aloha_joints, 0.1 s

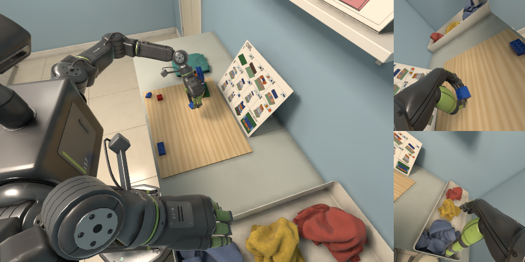R joints 3 124 27 128 -74 64 -128, 370 -261 414, 0 0 -100, 100 0 0, 96, tips 15 -12 123, 21 106 124, 4 106 125, -13 107 122, -28 104 102. L joints 57 72 -67 92 111 -57 -57, 452 341 115, 0 0 -100, -43 90 0, 26, tips 15 -26 124, 24 -67 125, 6 -67 125, -10 -41 58, -22 -41 52. Torso joints 437. Base. Camera 377 -349 820, 7 59 -80, 99 -16 -3
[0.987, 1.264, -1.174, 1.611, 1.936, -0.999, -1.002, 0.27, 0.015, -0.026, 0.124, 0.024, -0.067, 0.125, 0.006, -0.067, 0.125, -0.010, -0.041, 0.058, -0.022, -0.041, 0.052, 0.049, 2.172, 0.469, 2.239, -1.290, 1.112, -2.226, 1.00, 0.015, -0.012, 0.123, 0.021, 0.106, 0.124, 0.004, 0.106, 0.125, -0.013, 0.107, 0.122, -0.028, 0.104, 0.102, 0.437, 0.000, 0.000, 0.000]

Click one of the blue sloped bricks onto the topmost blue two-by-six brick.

[1.013, 1.319, -1.144, 1.584, 1.929, -0.996, -0.892, 0.11, 0.019, -0.059, 0.111, 0.022, -0.052, 0.121, 0.005, -0.052, 0.119, -0.010, -0.042, 0.056, -0.022, -0.042, 0.051, 0.049, 2.172, 0.469, 2.239, -1.290, 1.112, -2.226, 1.00, 0.015, -0.012, 0.123, 0.021, 0.106, 0.124, 0.004, 0.106, 0.125, -0.013, 0.107, 0.122, -0.028, 0.104, 0.102, 0.437, 0.000, 0.000, 0.000]
